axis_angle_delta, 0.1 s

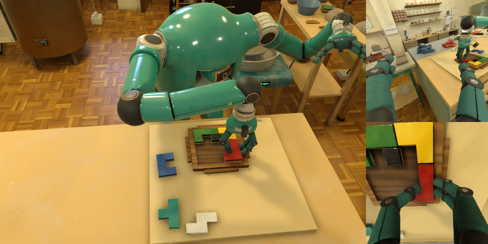R 480 -83 42, 1 -1 -100, 28 96 0, 23, tips 0 -20 145, 12 20 146, -12 20 147. L 406 315 228, 75 -66 -7, -65 -72 -23, 126, tips 0 75 145, 12 -74 147, -12 -74 147. Base. Camera 950 -445 745, -65 25 -71, 37 93 0

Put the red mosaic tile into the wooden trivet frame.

right position: 0.0 0.0 0.0; gripper: 2.7; thumb: 0.0 -0.1 0.0; index: 0.0 0.3 0.0; middle: 0.0 0.3 0.0
left position: 0.0 0.0 0.0
base: 0.0 0.0 0.0
